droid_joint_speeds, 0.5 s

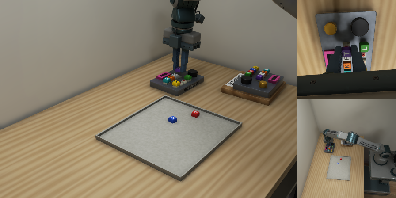R joints -6 57 -38 73 36 62 55, 672 -152 875, 0 1 -100, -100 0 0, 17. Torso joints 501. Base. Camera 81 780 1318, 54 -71 -45, -79 -62 2

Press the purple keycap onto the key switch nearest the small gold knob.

[0.00, 0.02, 0.00, 0.00, 0.01, -0.01, 0.03, 0.94, 0.000, 0.000, 0.000, 0.000]
